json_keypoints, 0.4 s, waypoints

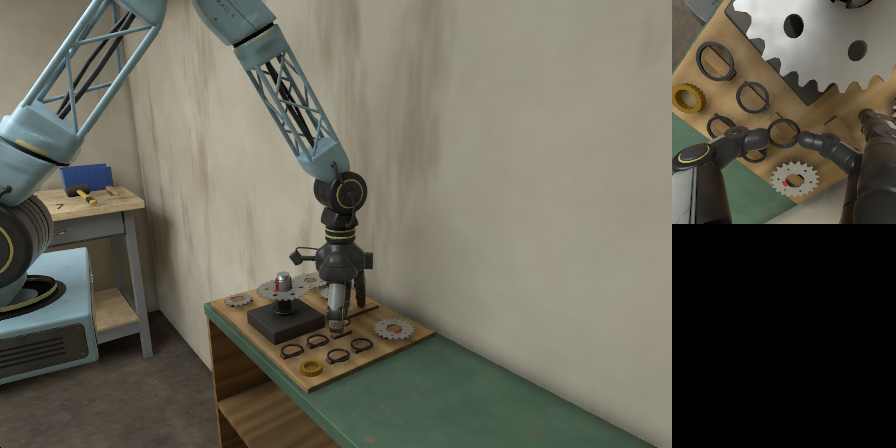R 618 -67 44, -1 0 -100, 61 79 -1, 34, tips 0 -30 158, 30 103 172, 0 28 160, -30 102 172. Camera 206 -837 505, 45 85 -28, 88 -47 -2
{"arm": {"points": [619.4, -66.9, 163.9, 601.8, -88.9, 44.2, 634.9, -45.7, 43.7], "thumb": [0.0, -30.0, 157.6], "index": [30.3, 103.5, 172.0], "middle": [0.0, 27.6, 159.7], "ring": [-30.3, 101.9, 172.4]}}

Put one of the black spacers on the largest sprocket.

{"arm": {"points": [592.8, -30.1, 243.9, 580.3, -46.8, 124.1, 604.7, -15.0, 123.8], "thumb": [0.0, -27.6, 156.5], "index": [30.3, 101.8, 172.9], "middle": [0.0, 24.0, 158.3], "ring": [-30.3, 102.5, 172.1]}}
